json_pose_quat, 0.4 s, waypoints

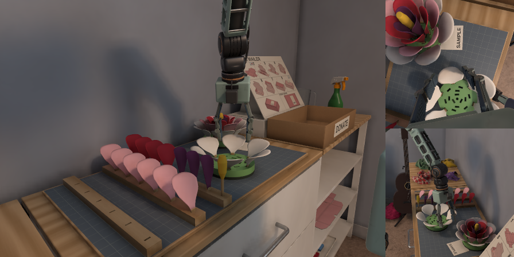R 526 -264 889, 12 -21 -97, -86 -51 0, 75. Base. Camera 75 369 1108, 69 -68 -25, -71 -70 -3
{"arm": {"position": [0.526, -0.264, 0.889], "rotation": [0.061, 0.862, -0.493, 0.106], "gripper": 0.075}, "base": [0.000, 0.000, 0.000]}

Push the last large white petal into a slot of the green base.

{"arm": {"position": [0.526, -0.265, 0.887], "rotation": [0.061, 0.861, -0.493, 0.107], "gripper": 0.089}}
